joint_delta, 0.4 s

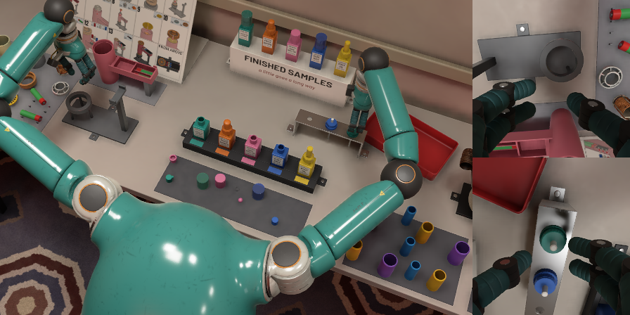R joints 124 67 -68 72 97 -105 -155, 619 -269 130, -1 1 -100, -98 -18 1, 34, tips 0 -27 145, 12 24 147, -12 24 146. L joints 150 108 -96 93 -74 108 96, 456 482 183, 0 0 -100, 17 99 0, 28, tips 0 23 146, 12 -22 147, -12 -22 146. Torso joints 283. Base. Camera -477 -301 1520, 52 18 -84, 35 -94 2

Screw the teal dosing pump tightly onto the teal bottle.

R497501500503498503501501t500501500i500502500m500501499 L500500500500500500500501t500500500i500500500m500500500 B500500500
